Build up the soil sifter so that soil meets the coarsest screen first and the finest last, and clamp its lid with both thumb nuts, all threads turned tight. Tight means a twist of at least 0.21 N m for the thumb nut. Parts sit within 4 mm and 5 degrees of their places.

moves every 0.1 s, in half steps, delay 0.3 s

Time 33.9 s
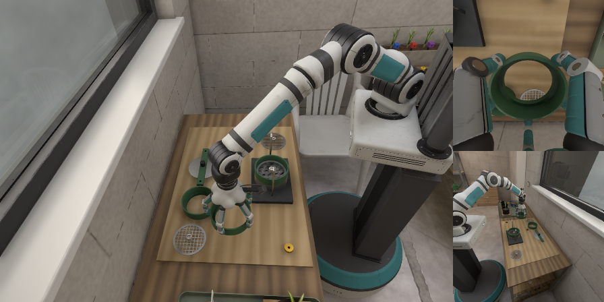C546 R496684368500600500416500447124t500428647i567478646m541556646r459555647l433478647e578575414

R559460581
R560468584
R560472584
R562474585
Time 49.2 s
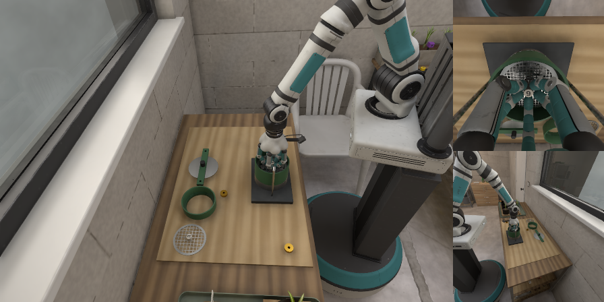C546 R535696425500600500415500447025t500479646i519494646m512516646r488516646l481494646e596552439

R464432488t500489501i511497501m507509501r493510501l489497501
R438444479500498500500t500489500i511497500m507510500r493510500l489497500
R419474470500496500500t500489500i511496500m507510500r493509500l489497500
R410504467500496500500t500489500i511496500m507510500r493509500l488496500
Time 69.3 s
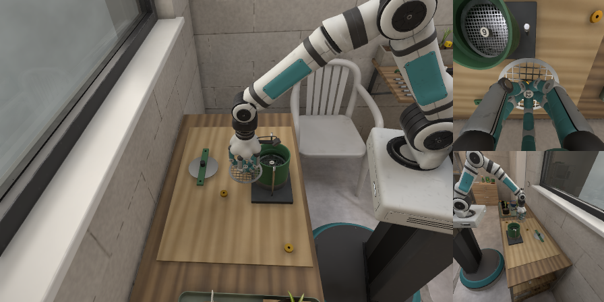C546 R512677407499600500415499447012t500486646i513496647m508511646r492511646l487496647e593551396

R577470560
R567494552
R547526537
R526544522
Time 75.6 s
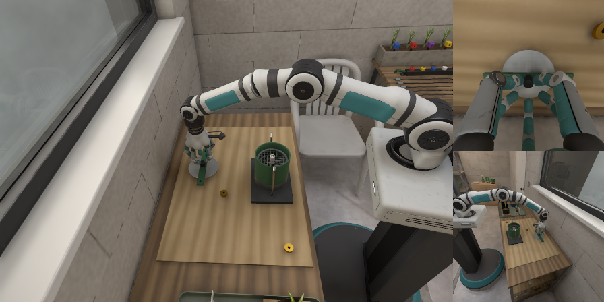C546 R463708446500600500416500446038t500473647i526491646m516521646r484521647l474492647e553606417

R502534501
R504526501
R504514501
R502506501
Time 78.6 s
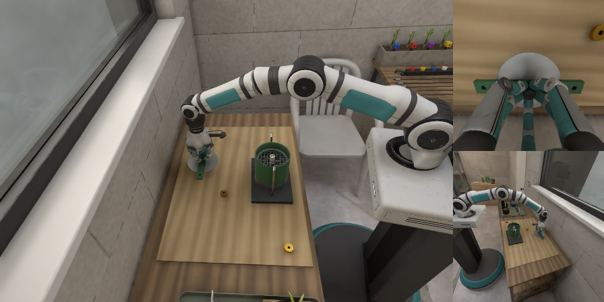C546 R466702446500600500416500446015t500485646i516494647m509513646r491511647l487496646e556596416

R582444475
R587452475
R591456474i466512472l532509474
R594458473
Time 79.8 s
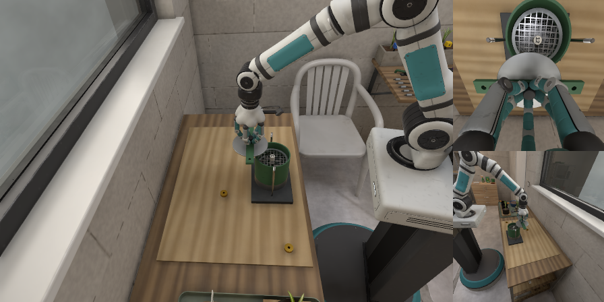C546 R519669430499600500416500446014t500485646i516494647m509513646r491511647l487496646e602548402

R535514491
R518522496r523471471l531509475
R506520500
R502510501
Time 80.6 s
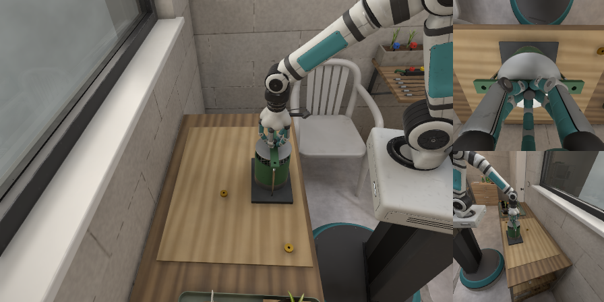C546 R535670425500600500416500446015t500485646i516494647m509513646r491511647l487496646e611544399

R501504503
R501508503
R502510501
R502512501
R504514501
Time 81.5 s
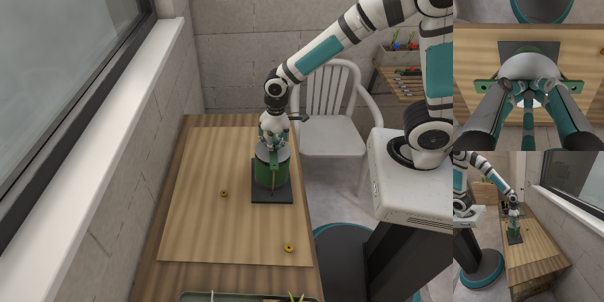C546 R535675425500600500416500446015t500485646i516494647m509513646r491511647l487496646e607546400

R504510501
R502506501
hold
hold
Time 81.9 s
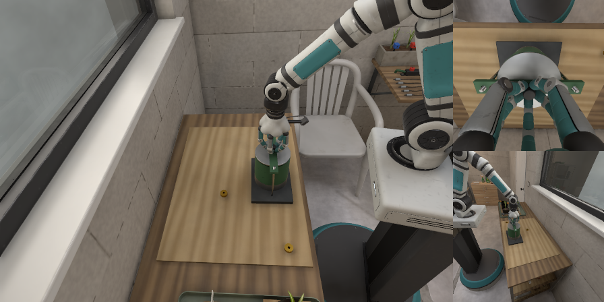C546 R535678425500600500416500446015t500485646i516495647m509513646r492511647l487496646e605546401

Rt500520487i473510480m484476481r518477480l525507483
Rt500507497i490504495m494491495r507492495l509503496
Rt500499500i500500501m500500501r500501500l499500500
Ri501500500m500501500
R504498501t500500499m500500499r500500499l500500499
Rt500500499i500500499m500500499r500500499l500500499
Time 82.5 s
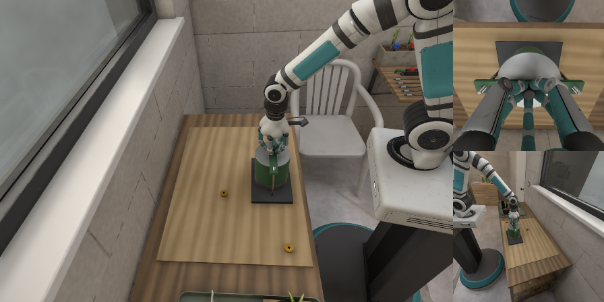C546 R535679425500600500416500446017t500484647i517494647m510514647r491513648l485496647e605546401

Rt500498499i502499499m501502499r499502499l498499499
Rt500493500i506498499m504505499r495507499l493497500
R502494501t500490500i510497499m507508499r493509499l490496500
R502490501500498500500t500491500m506507500r494508500l490497501
R502480501500494500500i505499501m503504501
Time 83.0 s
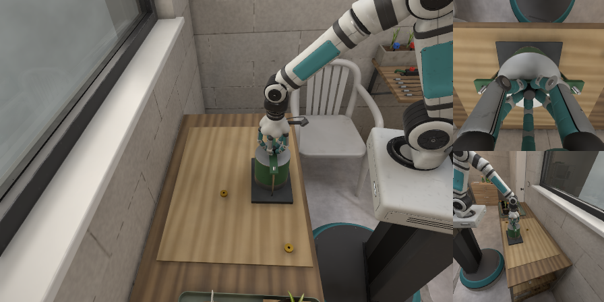C546 R535679425500600500416500446024t500480646i520493646m512517646r489515647l482495646e605546401

R498472499500488500500i501500501
R479470493500482500500l499499500
R458476486499476502500
R441492480500472500500
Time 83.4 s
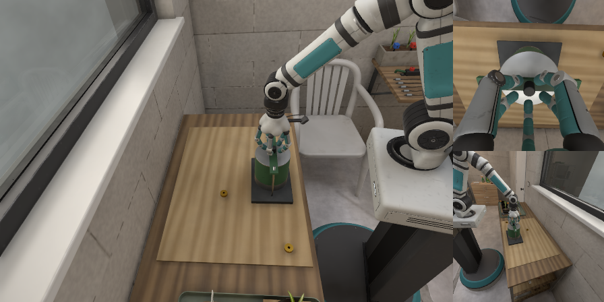C546 R534675425500600500418500442042t500471646i528491647m517523647r483523647l473492647e607546400

R429506478500468500500
R424516476500466500500
R424520476499466502500
R427524477499466502500
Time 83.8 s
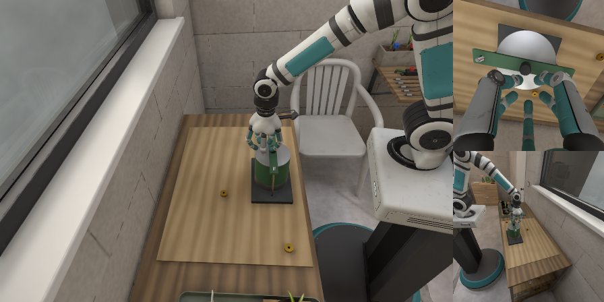C546 R522673421500600500432500427042t500471646i527491647m517523647r483523647l473491646e600548400

R429526478499466502500
R431532479500466500500
R435540480500468500500
R441550480499466502500
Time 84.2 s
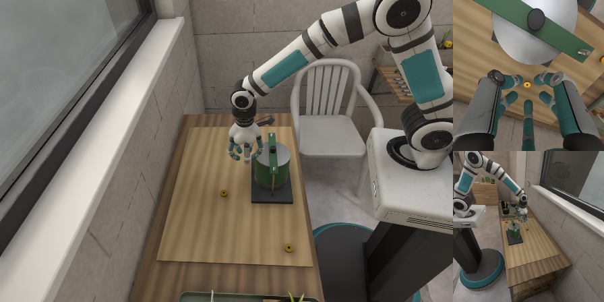C546 R505678416500600500453500412042t500471646i527491647m517523647r483523647l473491646e586556400

R448556484499466502500
R460564488499466502500
R470570490499468502500
R483572494499468502500
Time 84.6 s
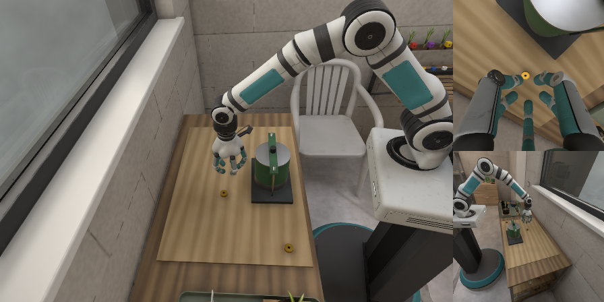C546 R492689411501600500477500403042t500471646i527491647m517523647r483523647l473491646e573566399

R492570499499470502500
R497560501499476502500
R502548501499480502500
R502536501
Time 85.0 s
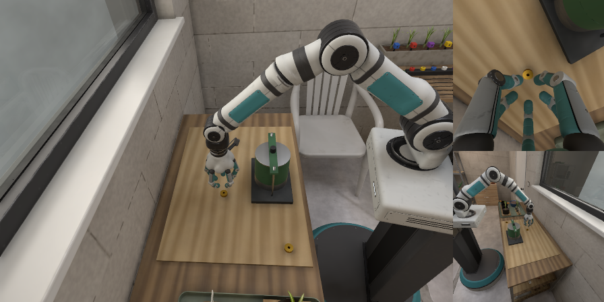C546 R486705409501600500502500400042t500471646i527491647m517523647r483523647l473491646e564577400

R504524501
R502512501
hold
hold
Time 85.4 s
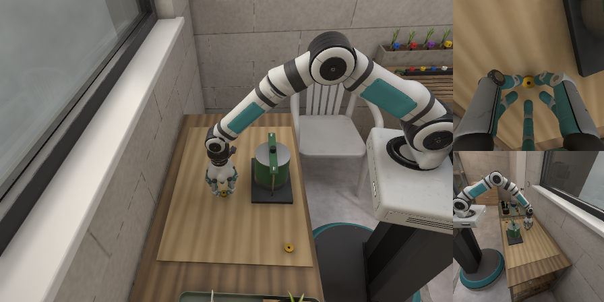C546 R486714409500600500511500401042t500471646i527491647m517523647r483523647l473491646e560582400

hold
R504506501500498500500
R504516501
R502524501
R501524503
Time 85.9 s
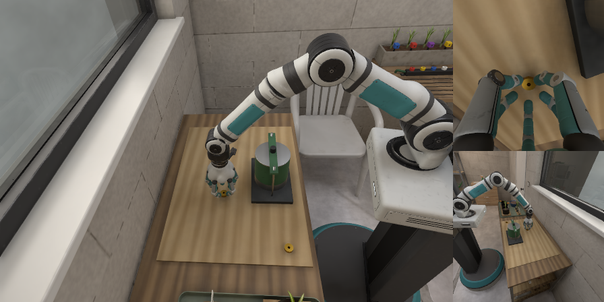C546 R486715409500600500511500401042t500471646i527491647m517523647r483523647l473491646e560582400

R502520501
R504512501
R502504501
hold
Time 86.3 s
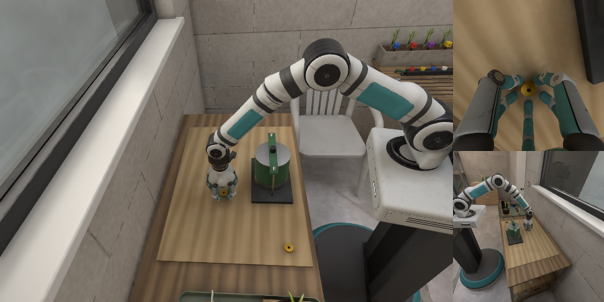C546 R486721409500600500511500401042t500471646i527491647m517523647r483523647l473491646e558586400

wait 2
Rt500503500i496501500m498497500r502497500l503501500
Rt500504500i494502500m497496500r503496500l504502500
Rt500504500m497495500r503496500l504502500
Rt500504500i494502499m497495500r503496500l505502500
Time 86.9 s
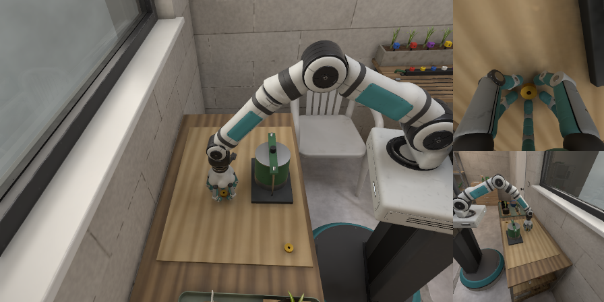C546 R486722409500600500511500401042t500471646i527491647m517523647r483523647l473491646e558586400

Rt500504500i494502500m497495500r503496500l505501500
Rt500504500i495502500m496495500r503496500l505501500
Rt500504500i497501500m496495499r503496500l505501500
Rt500502499i496501497r502497498l503501498
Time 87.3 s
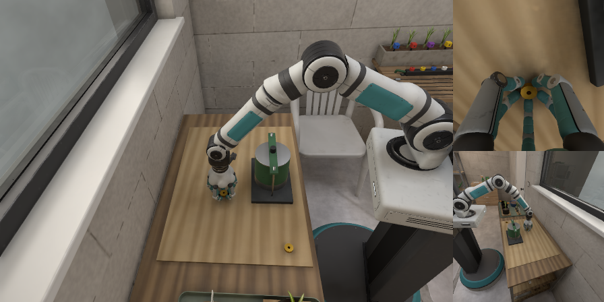C546 R486722409500600500511500401030t500476646i521493647m513518647r486519647l478493647e558586400

Rt500506497i489504494m494491494r506492495l510503495
Rt500509495i485505492m491488491r508489492l513505492
R504492501500498500500i486505493m492488492
R504480501500494500500i487505493m493489493
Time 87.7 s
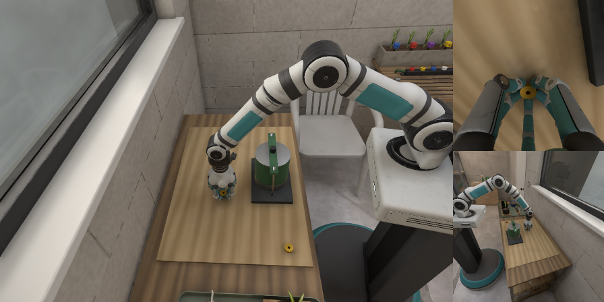C546 R486721409500600500511500401026t500478647i519494647m512516648r487517647l480493647e558586400

R508464501500486500500r507490494
R515450499500480500500
R528440497499474502500i486505492m492488492l513504493
R542432495500468500500t500510495i485506491m491486491r508488492l515505492
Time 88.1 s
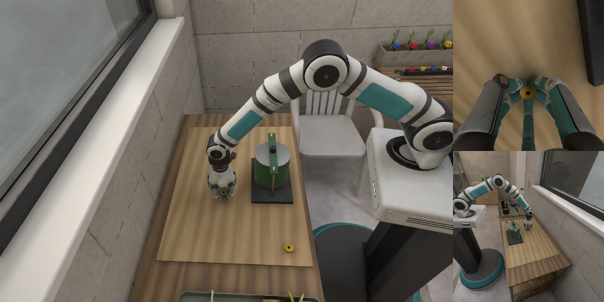C546 R487719409500600500515500401024t500479646i518494647m511516647r488516646l481494646e559583400

R550430496500464500500t500511494i483507490m491485490r509486491l516506491
R553434493500464500500t500512494i482507490m490484490r510486491l517506490
R558436492500464500500
R559436493501464498500
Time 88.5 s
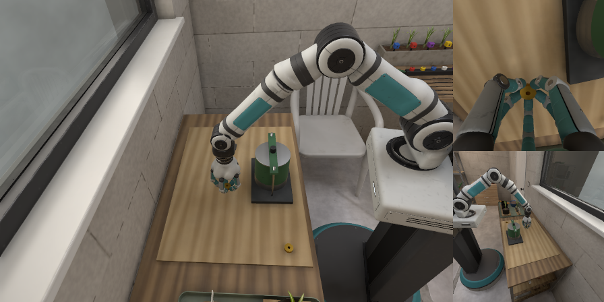C546 R493706408500600500536500407024t500479646i518494646m511515646r488516646l481494646e568571399

R561438493501464498500
R561440493500464500500
R561438493498464499500
R561438493499464497500
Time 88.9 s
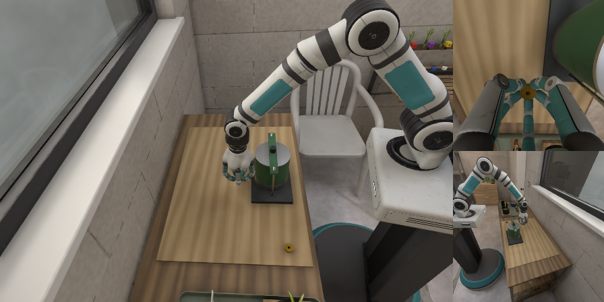C546 R506692407500600500560501420024t500479646i517494647m511515647r489516646l481494646e582558397

R561440493501464498500
R562442492500466500500
R559448493500468500500
R555460493501472498500m491484490r509485491
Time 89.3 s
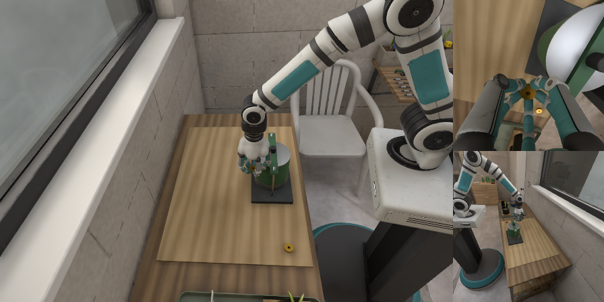C546 R519679405500600500580500439024t500479646i517494647m511515647r489516646l481494646e598549395

R544480496499478497500
R528502499498482499500
R515516501500488500500
R506516500
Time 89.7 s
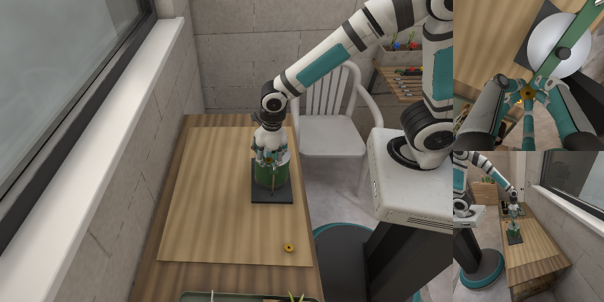C546 R531670403500600501591501459024t500479646i517494647m511515647r488516646l481494646e612544393

R502512501t500510495i485507491m492486492r507487493l515505492
Rt500508496i488506493m494488494r505489495l512504494
hold
R504498501m494488493r506489494
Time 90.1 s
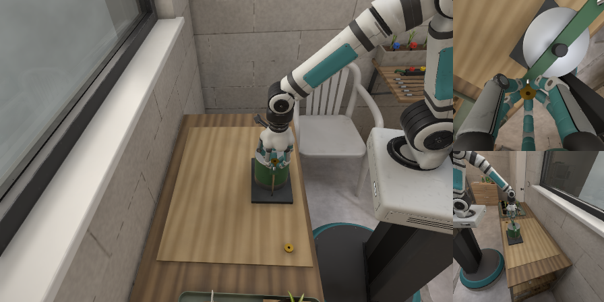C546 R534673403500600500594500466024t500479646i517494647m511515647r488516646l481494646e611544393

hold
R504500501
R503502503
R503506503
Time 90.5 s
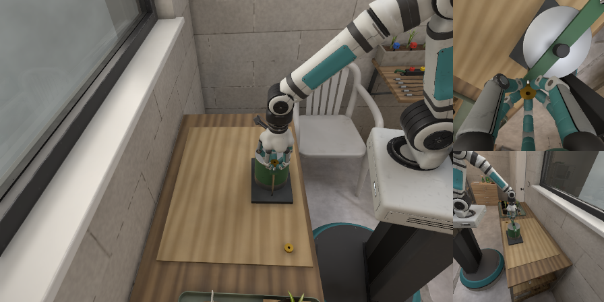C546 R533673403500600500594500466024t500479646i518494647m511516647r488516647l481494646e611544393

R503508503
R504508501
R504510501
R502510501
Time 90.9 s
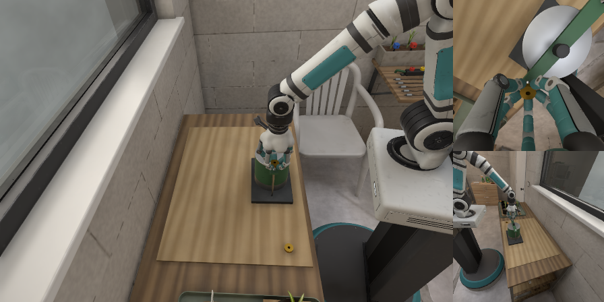C546 R534674403500600500594500466024t500479646i518494647m511516647r488516647l481494646e610544394

R501508503
R501506503
R504504501
R504502501
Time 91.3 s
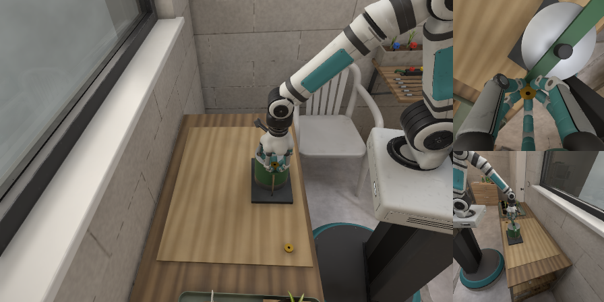C546 R534677403500600500594500465024t500479646i518494647m511516647r488516647l481494646e608545394

Rm495488493
Ri487506493m494487493l514504493
Rt500510495i485506492m493486492r508487492l515505492
Rt500511494i484507490m492484490r509485491l517506490
R504500501500524500500t500512494i483507490l518506490
R504500501500566500500
R504500501500594500500r509485490
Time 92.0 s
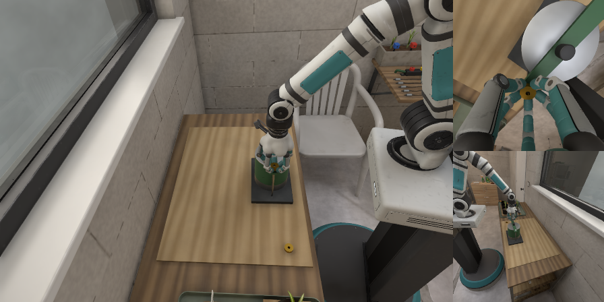C546 R534678403500600500594501466024t500479646i518494647m511515647r488516646l481493646e608545394

R504500501498604499500
R504500501498606499500
R504500501500606500500
R502500501500606500500
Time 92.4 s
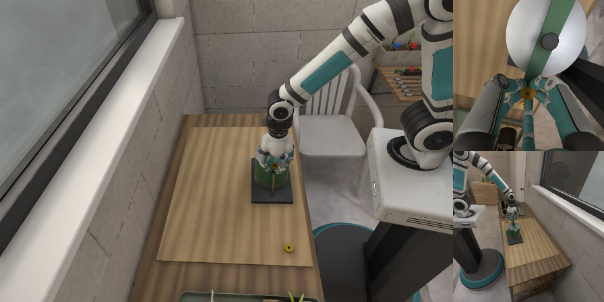C546 R534678403500600500565500424023t500479646i517494646m511515646r488516646l481494646e607545394

R502500501500606500500
R502500501500606500500i484509490r507484491l518505490
R502500501500606500500
R502500501500606500500
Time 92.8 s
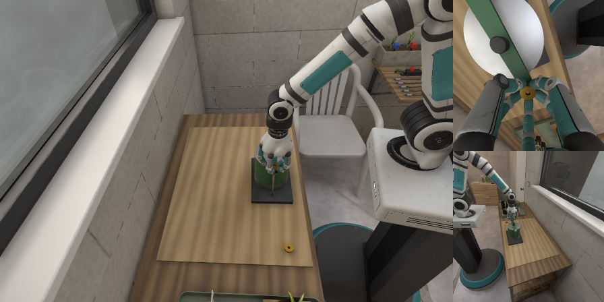C546 R534678403500600500490500400023t500479646i517493646m512515646r489516646l481494646e607545394

R502500501500606500500
R502500501499606502500
R502500501499606502500
R502500501500606500500
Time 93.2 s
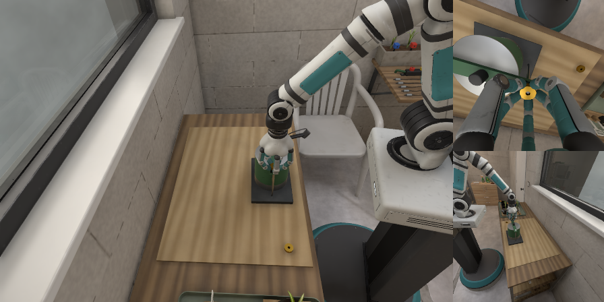C546 R533678403500600500422500438023t500479646i517494646m511515646r488516646l481494646e607545394

R502500501498606499500
R502500501499606502500
R502500501499606502500
R502500501500604500500
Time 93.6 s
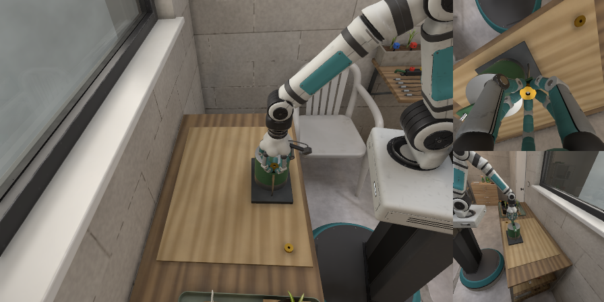C546 R533678403500600500401500512023t500479646i517494646m511515646r488516646l481494646e607545394

R501500503500606500500
R501500503500606500500
R501500503499606502500
R501500503499606502500l519504489
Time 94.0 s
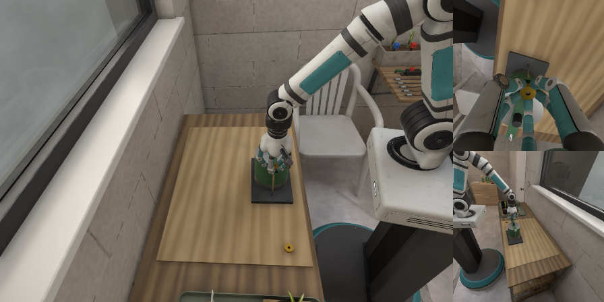C546 R533678403500600500439500579023t500479646i517494646m511515646r488516646l481494646e607545394

R504500501499606502500
R503500503500606500500
R501500503500606500500
R504500501500606500500
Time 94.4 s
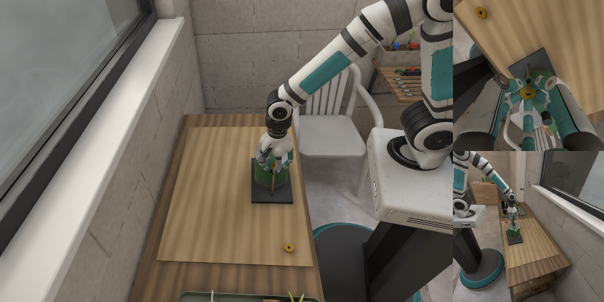C546 R533678403500600500514500599024t500479646i517494646m511515646r488516646l481493646e607545394

R504500501500606500500
R504500501500606500500
R504500501500596500500t500512493m491485491l518505490
R504500501500558500500
